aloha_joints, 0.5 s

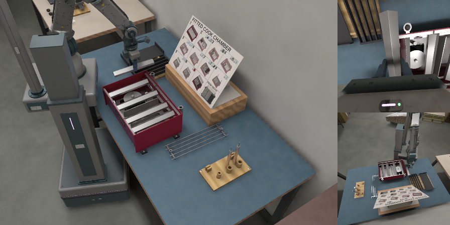R joints 133 16 42 136 -21 33 -5, 32 -334 192, 0 -1 -100, -94 -35 0, 36. Torso joints 542. Base. Camera -1284 -351 1252, 67 -9 -74, -13 -99 0
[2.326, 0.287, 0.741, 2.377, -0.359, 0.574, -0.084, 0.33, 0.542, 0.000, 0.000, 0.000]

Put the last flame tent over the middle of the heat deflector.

[2.537, 0.341, 0.620, 2.359, -0.400, 0.530, -0.416, 0.00, 0.542, 0.000, 0.000, 0.000]
